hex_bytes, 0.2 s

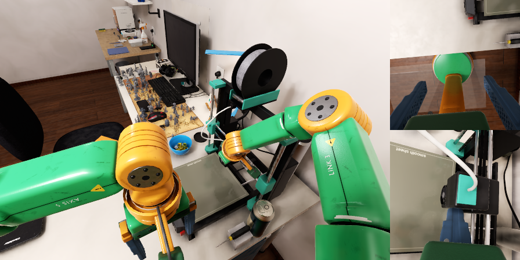R 126 507 435, 9 84 53, 84 -35 42, 0. L -51 369 123, 0 100 0, 89 0 45, 80. Camera 726, 0 65 76, 100 0 0

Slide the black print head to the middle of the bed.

80C803809800800800FFF800800800800800800000
